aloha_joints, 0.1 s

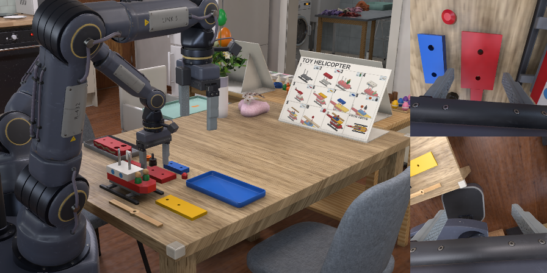R joints -24 5 -6 90 -19 91 19, 385 -203 357, 0 0 -100, 0 -100 0, 110. L joints 12 43 -2 87 -24 48 -72, 516 323 39, 0 0 -100, -96 -26 0, 81. Torso joints 465. Base. Camera -161 -1186 693, 47 82 -32, 87 -50 0
[0.215, 0.743, -0.040, 1.525, -0.426, 0.832, -1.264, 0.74, -0.418, 0.092, -0.099, 1.578, -0.323, 1.584, 0.332, 1.00, 0.465, 0.000, 0.000, 0.000]

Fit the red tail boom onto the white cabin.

[0.226, 0.783, -0.045, 1.523, -0.435, 0.791, -1.260, 0.48, -0.418, 0.092, -0.099, 1.579, -0.323, 1.584, 0.332, 1.00, 0.465, 0.000, 0.000, 0.000]
